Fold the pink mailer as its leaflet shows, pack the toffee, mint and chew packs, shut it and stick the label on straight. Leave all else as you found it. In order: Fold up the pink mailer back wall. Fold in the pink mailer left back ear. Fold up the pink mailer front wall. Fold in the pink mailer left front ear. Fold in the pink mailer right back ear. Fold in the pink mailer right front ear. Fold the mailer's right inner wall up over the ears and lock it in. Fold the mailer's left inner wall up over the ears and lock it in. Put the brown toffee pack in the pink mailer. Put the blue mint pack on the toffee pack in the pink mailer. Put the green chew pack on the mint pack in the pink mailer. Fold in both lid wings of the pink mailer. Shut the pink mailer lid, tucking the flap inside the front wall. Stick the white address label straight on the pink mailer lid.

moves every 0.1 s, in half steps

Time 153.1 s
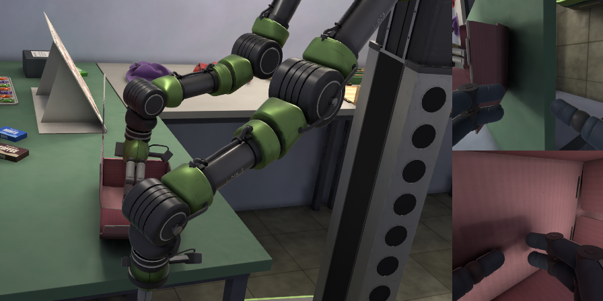C523 R465658537504580440521440422020t500469629i512506641m488506642e530584613 L481649467486557581510582444044t500531630i512470631m488470631e543568488

Ri500499502m500499502 L499504514
Ri500501503m500501503 L499510537500498500500
Ri500503503m500502503 L497518558
Ri500503503m500503503 L498522569500496500500
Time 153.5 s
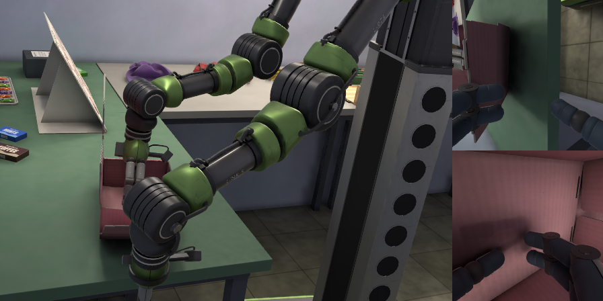C523 R465658537504580440520440422020t500469629i512505644m488506645e530584613 L480651472486557581510582444044t500531630i512470631m488470631e545572492

L496508568503496501500
L495486562507498501500
L492466557511500503500
L490460553513500502500
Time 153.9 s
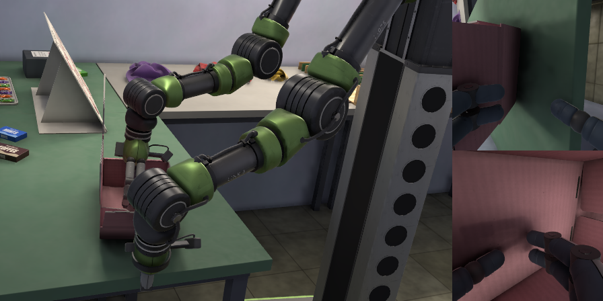C523 R465658537504580440521440423022t500469629i512508646m488508646e530584612 L479650482484555582510584446044t500531630i512470631m488470631e549578499

L491460555515500503500
L489464556513500502500
L489468560513500502500
L488472563510500502500
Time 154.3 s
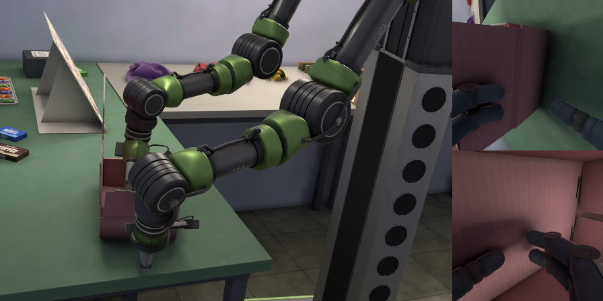C523 R465658537504580440521440423022t500469629i512508646m488508646e530584612 L478644491483549586509587452044t500531630i512470631m488470630e551581504

L488478570510500502500
L484486581508500502500
L486498580507500501500
L488512567i500499500
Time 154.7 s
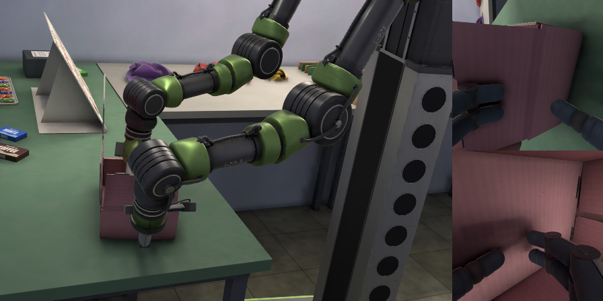C523 R465658537504580440521440423022t500469629i512508646m488508646e530584612 L475641504483545588508590456044t500531630i512470631m488470630e554584510

L492518549496500500500
L495518532481500499500
L498512522468500499500
L500510516461500498500
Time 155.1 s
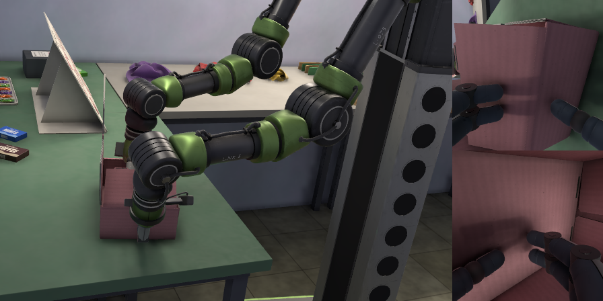C523 R465658537504580440521440422022t500469629i512508646m488508646e530584612 L474643510483551584509586450045t500531630i512468630m488469630e556586514

L500510513456498499500
L499510512456498499500i500501501
L501510511454498499500
L501510511455498501500
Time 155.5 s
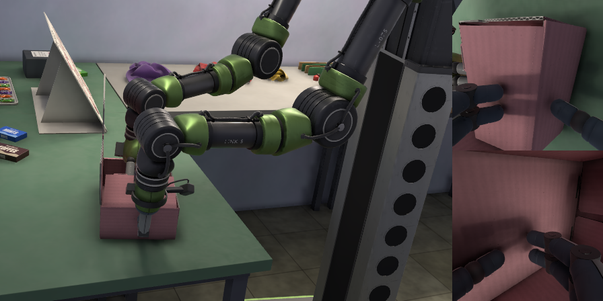C523 R465658537504580440521440423022t500469629i512508646m488508646e530584612 L474645511483568572510573433045t500531630i512469630m488469630e560589521

L500510509462498502500i500501501
hold
hold
hold
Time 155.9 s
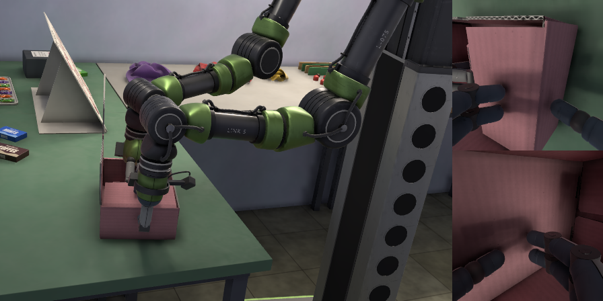C523 R465658537504579439521440423022t500469629i512508646m488508646e530584612 L474646512482580557510560420044t500531630i512470630m488469630e563591524

hold
hold
L499506503475498500500i500499502
L497512506451496501500
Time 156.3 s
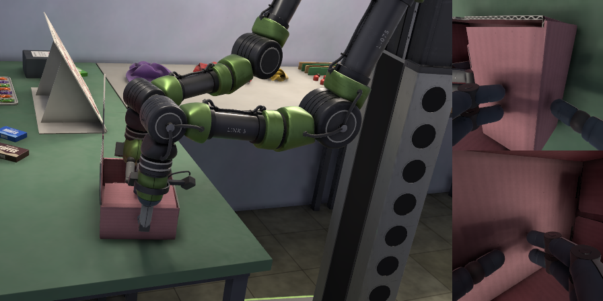C523 R465658537504580440521440423022t500469629i512508646m488508646e530584612 L474646512482582555510557419044t500531630i512470630m488469630e563591525

L496518509433494506500
L496520509428490509500i500499501
L497518506431490507500
L496518502437490502500
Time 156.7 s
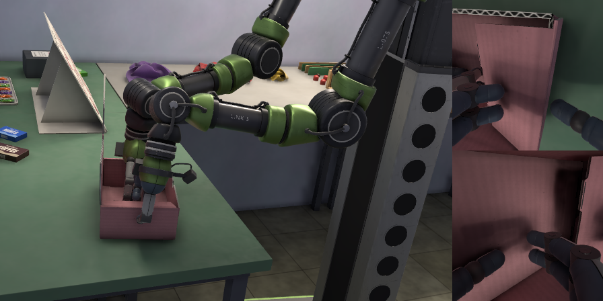C523 R465658537504579439521440423022t500469630i512508646m488508646e530584612 L473650513477595520513524404045t500531630i512469631m488469630e569593531

L498528501454492495500
L498542501470494491500
L500552496484496488500
L501552493492498489500
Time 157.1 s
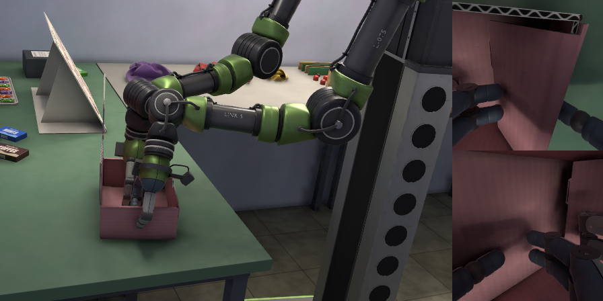C523 R465658537504579439521440423022t500469630i512508646m488508646e530584612 L473655513481598499517503402045t500531630i512468631m488469630e566592533

L501536493i500501500
L503520496497500495500
Li500502499
hold
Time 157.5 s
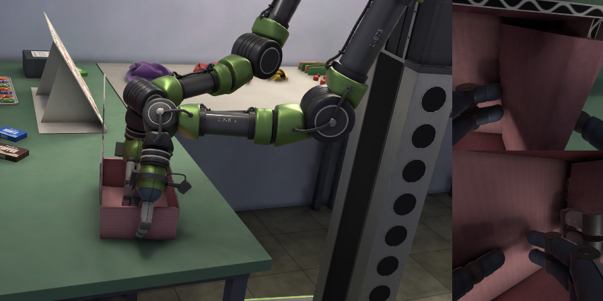C523 R465658537504579439520440423022t500469630i512508646m488508646e530584612 L473660512485599498518500402045t500531630i512468631m488469630e564591533

hold
L501504497t500495499i500500501m500504500
L501506497i500499500m500505500
L502506495t500495500m500501500
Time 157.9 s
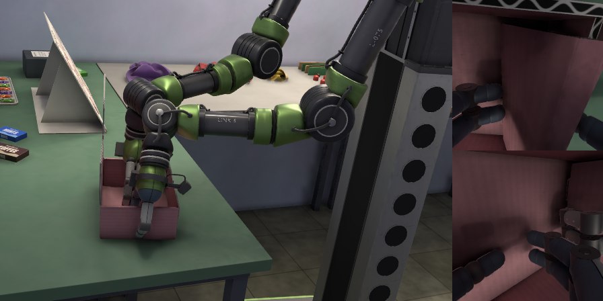C523 R465658537504579439521440423022t500469630i512508646m488508646e530584612 L473660512485599497518500402040t500527629i512468631m488472630e564591533

L501504493t500495500m500499500
L502502490t500495500
L502502490t500495500
L502502490t500495500
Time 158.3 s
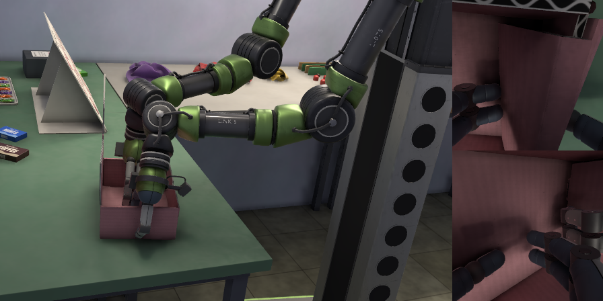C523 R465658537504579439521440423022t500469630i512508646m488508646e530584612 L473661510485599497518500402036t500521629i512467631m488469631e564591533

L502500490t500495500m500501500
L502500490t500495500m500501500
L502500490t500495500i500501500m500501500
L502500492t500495500m500501500
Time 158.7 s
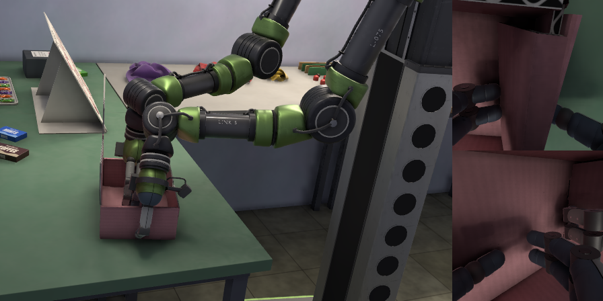C523 R465658537504579439521440423022t500469630i512508646m488508646e530584612 L473661509485599497518500402031t500515629i512467631m488468631e564591533

L502500492t500495500m500499500
Lt500495500
L502500495t500495500
L502500495t500495501
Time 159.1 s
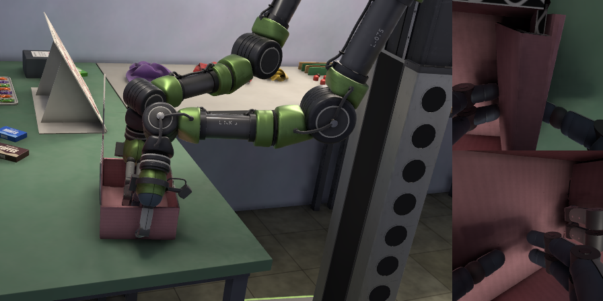C523 R465658537504579439520440423022t500469630i512508646m488508646e530584612 L474661508485599497518500402027t500510630i512465631m488466631e564591532

Lt500499499i500504499m500503499
Lt500495495i500510498m500509498
Lt500490491i500514496m500513496
Lt500489492i500515496m500514496
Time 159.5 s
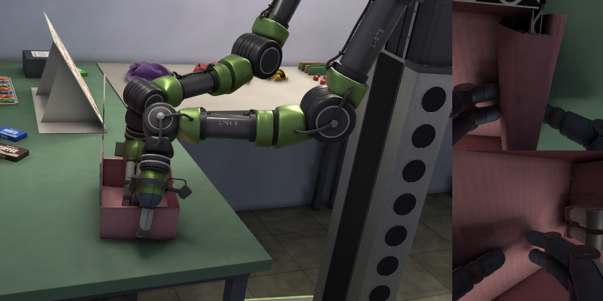C523 R465658537504579439520440423022t500469630i512508646m488508646e530584612 L474661508485599497518500402023t500508628i512467631m488468631e564591532

Li500514495
Lt500489493m500512496
Lt500489493i500512496m500511496
hold
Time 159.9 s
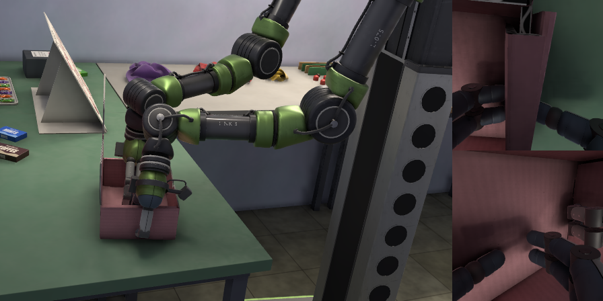C523 R465658537504580440520440422022t500469630i512508646m488508646e530584612 L474661507485599497518500402014t500505627i512474630m488474629e564591532

Lt500489493m500509497
Lt500489494i500509497
Lm500508497
Lt500489493i500508497
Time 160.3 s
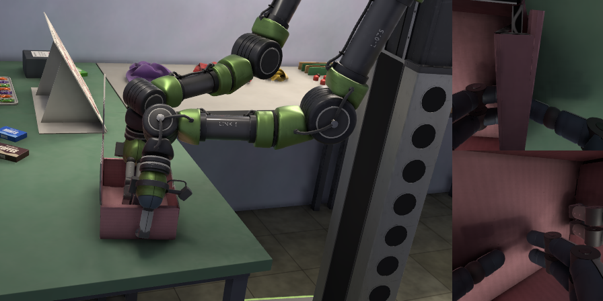C523 R465658537504580440520440422022t500469630i512508646m488508646e530584612 L474661507485599497518500402009t500503627i512477629m488477629e564591532

Lt500489493i500508497m500508497
Lt500489493
Lt500489493m500507498
Lt500489493
